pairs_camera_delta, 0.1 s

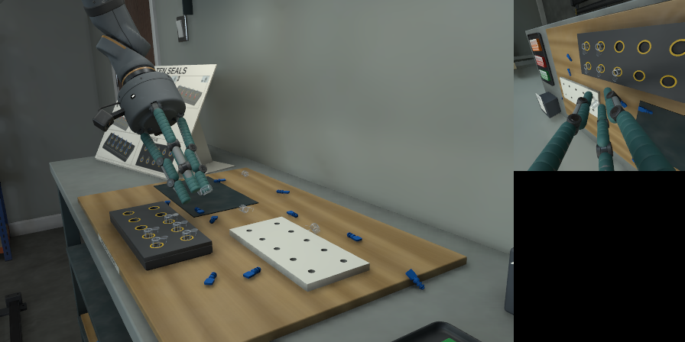R -100 27 705, 46 84 -29, -80 53 28, 27. Base. Camera 278, -4 -97 -25

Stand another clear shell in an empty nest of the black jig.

position x=-17 y=+2 z=-5 rotation rx=-17.8 ry=-19.0 rz=+4.9 grip=-2
